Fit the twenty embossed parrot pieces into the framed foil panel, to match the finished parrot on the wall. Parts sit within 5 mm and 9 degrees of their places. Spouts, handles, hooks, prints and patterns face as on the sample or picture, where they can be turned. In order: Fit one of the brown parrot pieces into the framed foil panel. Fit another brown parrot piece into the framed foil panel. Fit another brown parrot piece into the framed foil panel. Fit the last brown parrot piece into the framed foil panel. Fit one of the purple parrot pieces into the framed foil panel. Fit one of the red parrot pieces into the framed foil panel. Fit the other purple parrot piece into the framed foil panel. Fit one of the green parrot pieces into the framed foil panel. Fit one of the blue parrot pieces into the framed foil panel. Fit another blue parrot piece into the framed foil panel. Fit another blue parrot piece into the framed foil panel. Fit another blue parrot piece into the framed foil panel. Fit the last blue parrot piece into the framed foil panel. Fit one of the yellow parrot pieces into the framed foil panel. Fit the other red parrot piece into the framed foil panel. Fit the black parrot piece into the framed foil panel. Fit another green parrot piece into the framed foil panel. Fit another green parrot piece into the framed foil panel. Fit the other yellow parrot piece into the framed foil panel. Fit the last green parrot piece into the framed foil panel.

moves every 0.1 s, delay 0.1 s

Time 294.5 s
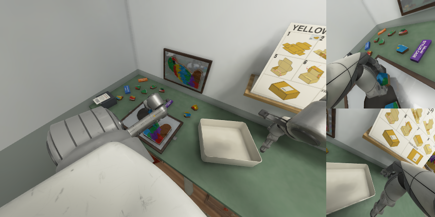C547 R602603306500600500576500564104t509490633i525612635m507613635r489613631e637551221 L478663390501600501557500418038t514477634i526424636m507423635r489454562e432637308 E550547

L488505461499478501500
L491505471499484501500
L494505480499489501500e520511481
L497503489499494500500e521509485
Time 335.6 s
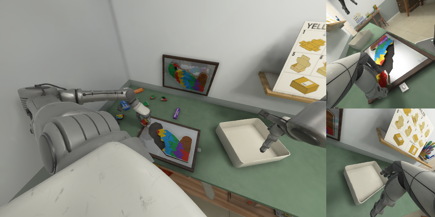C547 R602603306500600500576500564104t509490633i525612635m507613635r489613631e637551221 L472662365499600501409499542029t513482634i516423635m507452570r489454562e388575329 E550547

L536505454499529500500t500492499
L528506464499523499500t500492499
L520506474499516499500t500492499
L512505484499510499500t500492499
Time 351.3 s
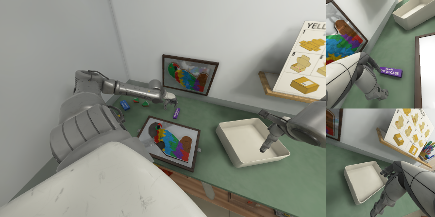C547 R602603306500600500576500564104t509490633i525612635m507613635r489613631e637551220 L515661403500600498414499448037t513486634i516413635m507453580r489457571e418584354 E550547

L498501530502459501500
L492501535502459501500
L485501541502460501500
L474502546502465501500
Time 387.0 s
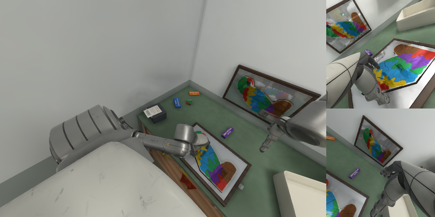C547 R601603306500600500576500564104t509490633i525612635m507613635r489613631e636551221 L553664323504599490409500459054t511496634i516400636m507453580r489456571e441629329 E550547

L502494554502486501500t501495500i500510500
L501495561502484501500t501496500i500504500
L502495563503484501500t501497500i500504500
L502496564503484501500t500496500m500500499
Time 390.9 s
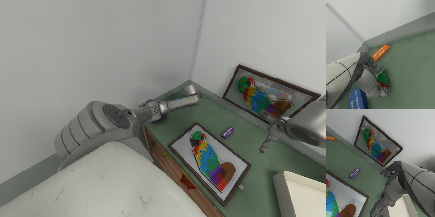C547 R601603306500600500576500564104t509490633i525612635m507613635r489613631e636551221 L556675431500600500480500402028t514480634i516418635m507453580r489456572e482614349 E550547

Lt499498499
L500498499t501492499i501509499m500500496r500500497
L500493498t500491499i500507499m500500497r500500497
L500487498t500491499i500506499m500500497r500500497
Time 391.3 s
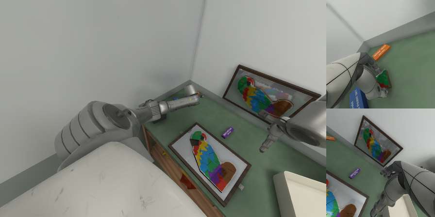C547 R601603306500600500576500564104t509490633i525612635m507613635r489613631e636551221 L556675431500600500480500402029t513483634i517422635m507453576r489456568e482614349 E550547

L499483497500503500500t500492499m500500497r500500497
L499481494500507500500t501492499i501507499m500500497r500499497
L498482489500513500500
L497483484500519500500t500492499m500499497r500499498
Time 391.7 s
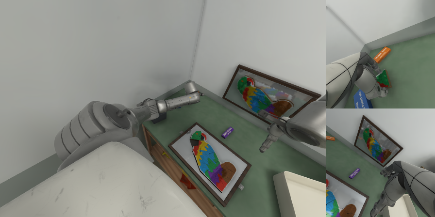C547 R601603306500600500576500564104t509490633i525612635m507613635r489613631e636551221 L556669430500600500475500403029t513482634i516421635m507453572r489456565e479614351 E550547

L497485479500527500500e468492509
L496487475499534500500
L495489473499538500500
L495490471499539499500
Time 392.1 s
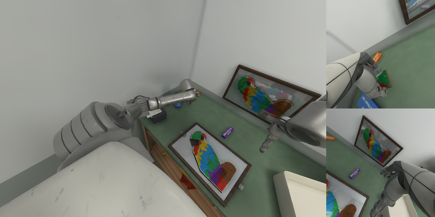C547 R601603306500600500576500564104t509490633i525612635m507613635r489613631e636551220 L555663421499600500436500423029t513481634i516421635m507452570r489455563e461609355 E550547

L495493470499540499500
L496494470499541500500
L496496470499541500500
L496496470499541500500
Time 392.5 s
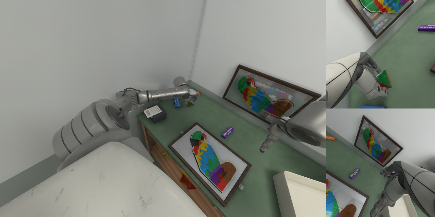C547 R601603306500600500576500564104t509490633i525612635m507613635r489613631e636551220 L553661410499600501407500464029t513481634i516421635m507452569r489455563e453601359 E550547

L495496470499541499500
L495497470499540500500
L496498471498540500500
L496498470498541500500
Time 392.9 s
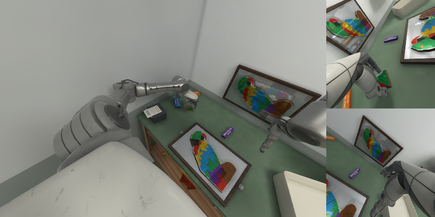C547 R601603306500600500576500564104t509490633i525612635m507613635r489613631e636551220 L551660397500600501404499528029t513481634i516421635m507452569r489455563e454593364 E550547

L497498470499541500500
L496499470499540500500
L496499469499541501500
L496499469499541501500
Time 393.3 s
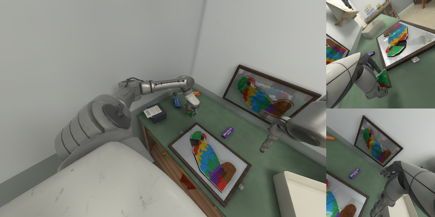C547 R601603305500600500576500564104t509490633i525612635m507613635r489613631e636551220 L549660385501600501436500577029t513481634i516421635m507452569r489455563e462592365 E550547

L496498470500540501500
L496499470500540501500
L496499470500541501500
L496499470499541501500
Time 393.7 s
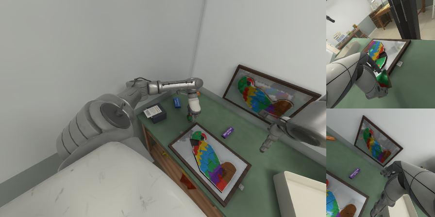C547 R601603306500600500576500564104t509490633i525612635m507613635r489613631e636551220 L547661373501600501489499599029t513481634i516421635m507452569r489455563e471593365 E550547

L496500470500541501500
L497500470500541501500e526493501
L496501470500540501500e526483505
L496501470500540501500e527479506
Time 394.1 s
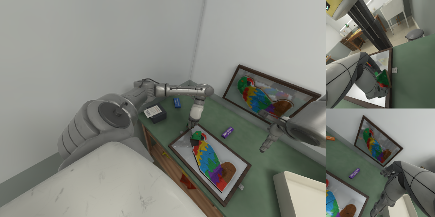C547 R601603306500600500576500564104t509490633i525612635m507613635r489613631e636551221 L546661362501600500540499592029t513481634i516421635m507452569r489455563e477592365 E550547

L495502470500540501500e528480504
L495502470500540501500e529478503
L496503471500539501500e529480501
L496504472500538500500e529487498
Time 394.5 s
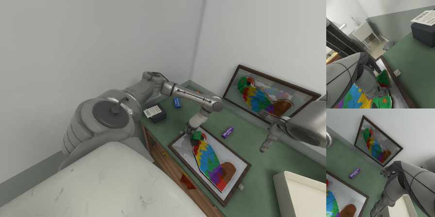C547 R601603306500600500576500564104t509490633i525612635m507613635r489613631e636551221 L543663349500600500588500548029t513481634i516421635m507452569r489455563e489581368 E550547

L496505475500533500500e522495496
L496505480500527500500e520495496
L497505485500519501500e518492497
L498505490500513501500e514496497
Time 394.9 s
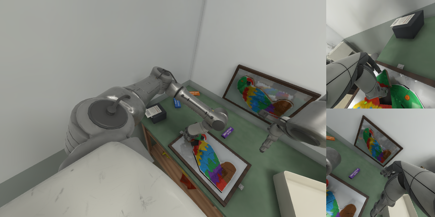C547 R601603306500600500576500564104t509490633i525612635m507613635r489613631e636551221 L542665340500600500600500508029t513481634i516421635m507452569r489455563e495578367 E550547

L499503494500507500500e508501497
L500501497
hold
L499500499
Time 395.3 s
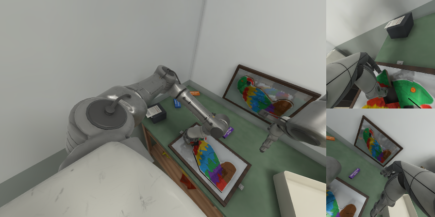C547 R601603306500600500576500564104t509490633i525612635m507613635r489613631e636551221 L542667338500600500600500496029t513481634i516421635m507452569r489455563e499577366 E550547

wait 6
L499499500
hold
hold
hold
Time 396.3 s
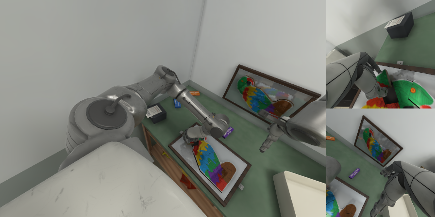C547 R601603306500600500576500564104t509490633i525612635m507613635r489613631e636551221 L542667338500600500600500496029t513481634i516421635m507452569r489455563e499577366 E550547

L498503499
L497507499
L498508499
L499507499t500494499i500506499r500499499
L500505499t500498500i500502500r500500499
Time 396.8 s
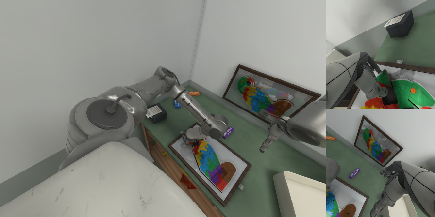C547 R601603306500600500576500564104t509490633i525612635m507613635r489613631e636551221 L541670338500600500600500496029t513481634i516421635m507452569r489455563e499579366 E550547

L501504499t500501500i500499500r500501500
L501502499r500501501
Lt500501500i500499500r500500501
L499499499500500497500t500501500i500499500
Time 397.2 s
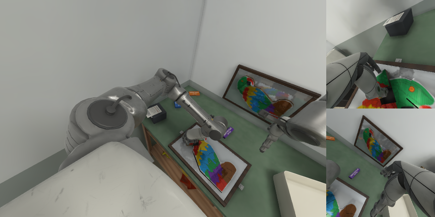C547 R601603306500600500576500564104t509490633i525612635m507613635r489613631e636551221 L541671338500600500600500496031t513483634i516420636m507452569r489455562e499580365 E550547

L498499499499500494500t499503500i500497500
L497497500499500490500t499504500i500494500m500501503r500501502
L496495500499500487500m500501506r500501505
L498496499499500487500t500501500m500501508r500501506
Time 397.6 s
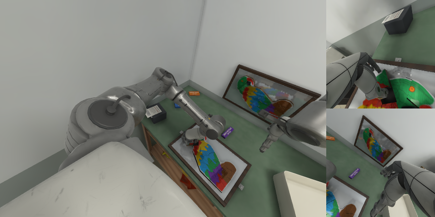C547 R601603306500600500576500564104t509490633i525612635m507613635r489613631e636551221 L541671338508600499600492496035t513485634i516416636m507452570r489455563e494579367 E550547

L502498499499500489500t500499500m500500507r500501505
L510498499r500500503
L516500499m500500502r500500502
L519500500500500499500m500500501
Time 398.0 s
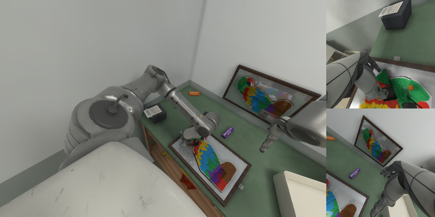C547 R601603306500600500576500564104t509490633i525612635m507613635r489613631e637551221 L545670338522597498597478496037t513486634i516412635m507453579r489457570e490579369 E550547

L518500500r500500501
L513500499i501502500
L508500499
L503498499
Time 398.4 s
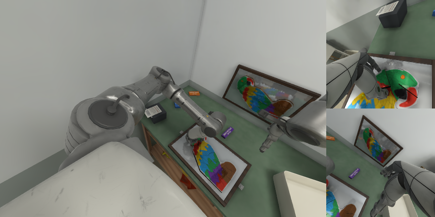C547 R601603306500600500576500564104t509490633i525612635m507613635r489613631e636551221 L550670338523597498597477496037t513486634i516412635m507453580r489456571e493579368 E550547

L499496499500500500500
L497492499501500505500
L498490499501500511500
L501491499501500516500i500499500
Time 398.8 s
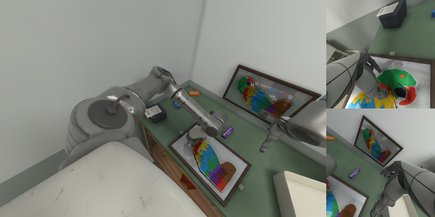C547 R601603306500600500576500564104t509490633i525612635m507613635r489613631e636551221 L550668338520598498598480496036t513486634i517414635m507453580r489456571e495578367 E550547

L503493499501500516500
L503496498501500511500
hold
hold
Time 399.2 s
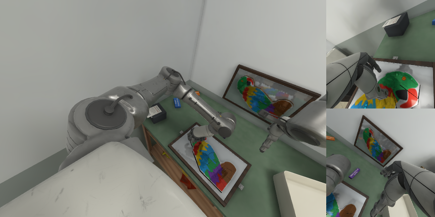C547 R601603306500600500576500564104t509490633i525612635m507613635r489613631e636551221 L550666338500600499600500496036t513486634i517413635m507453580r489456571e505578364 E550547

hold
hold
L496489497500497500500t500503500i500497500
L493479494500494500500t499506500i500494500
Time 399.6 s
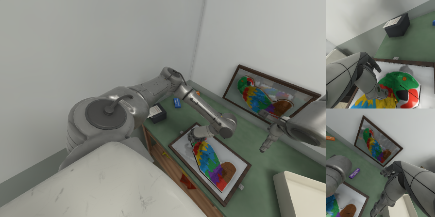C547 R601603306500600500576500564104t509490633i525612635m507613635r489613631e636551221 L550666338500600500600500496037t513486634i517413635m507453580r489456571e505577364 E550547

L487470489500488500500t499509500i500491500
L481465483500483500500t498510500i499490500
L477462480500479500500t498511500i499489500e480479512
L476462480500478500500t498511500i500489500
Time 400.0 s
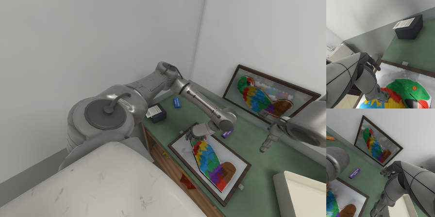C547 R601603306500600500576500564104t509490633i525612635m507613635r489613631e636551221 L544653333500600500599500516052t511496634i516402636m507453580r489456571e497569369 E550547

L481465484499482501500t498511499i500490499
L487470488499488501500t499509499i501492499
L493479493499493501500
L497489497
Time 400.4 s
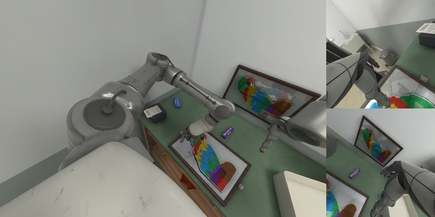C547 R601603306500600500576500564104t509490633i525612635m507613635r489613631e636551221 L538640327501600501593499536070t509508633i516390635m507453580r489456571e491563372 E550547

L499495498
L500498499
hold
hold
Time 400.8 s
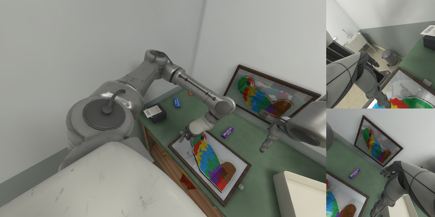C547 R601603306500600500576500564104t509490633i525612635m507613635r489613631e636551221 L537637327500600500592500539074t509510633i517388634m507453580r489456571e490562372 E550547

hold
hold
hold
hold
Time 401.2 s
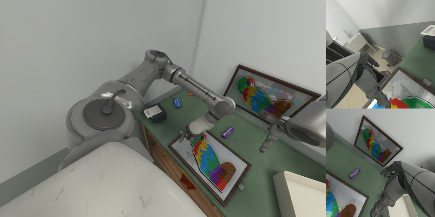C547 R601603306500600500576500564104t509490633i525612635m507613635r489613631e636551221 L537637327500600500592500539074t509510633i517388634m507453580r489456571e490562372 E550547

hold
hold
hold
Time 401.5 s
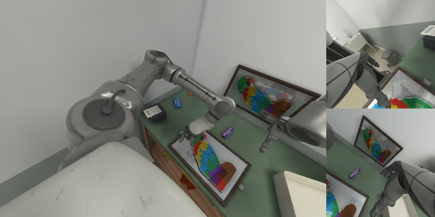C547 R601603306500600500576500564104t509490633i525612635m507613635r489613631e636551221 L537637327500600500592500539074t509510633i517388634m507453580r489456571e490562372 E550547

hold
hold
hold
hold
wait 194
done
